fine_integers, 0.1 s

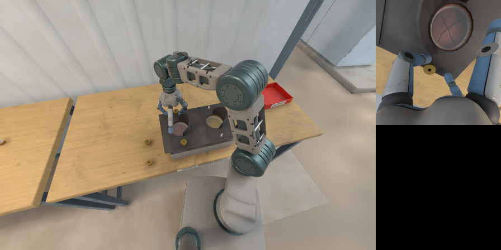R 452 309 140, 0 0 -100, -12 99 0, 51, tips 0 -35 158, 124 0 138, 0 35 157, -124 0 138. Base. Head 7 55. Camera 11 172 686, 56 7 -82, 13 -99 0
45221,30946,13971,-1906,31348,32,5089,0,-3523,15756,12387,0,13828,0,3466,15711,-12377,0,13813,0,0,0,1308,9660

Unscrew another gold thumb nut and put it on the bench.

46617,30337,13957,-1901,31372,8,5120,0,-3542,15786,12365,0,13750,0,3474,15706,-12403,0,13789,-2,0,-2,1294,9651
